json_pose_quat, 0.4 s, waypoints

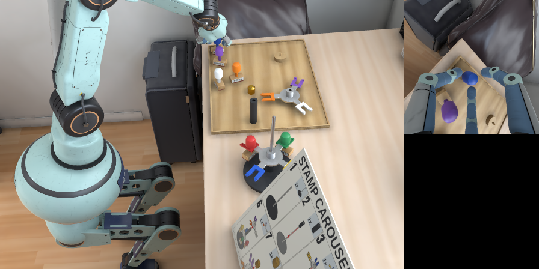R 440 288 811, 21 56 -80, 96 6 29, 42, tips 0 -29 146, 25 15 147, -25 14 147. Base. Camera 252 -887 1644, 6 67 -74, 98 -17 -7
{"arm": {"position": [0.440, 0.288, 0.811], "rotation": [0.109, -0.620, -0.719, -0.295], "gripper": 0.042, "thumb": [0.000, -0.029, 0.146], "index": [0.025, 0.015, 0.147], "middle": [-0.025, 0.014, 0.147]}, "base": [0.000, 0.000, 0.000]}

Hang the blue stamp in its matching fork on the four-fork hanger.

{"arm": {"position": [0.440, 0.287, 0.810], "gripper": 0.031, "thumb": [0.000, -0.024, 0.146], "index": [0.020, 0.012, 0.147], "middle": [-0.021, 0.011, 0.147]}}
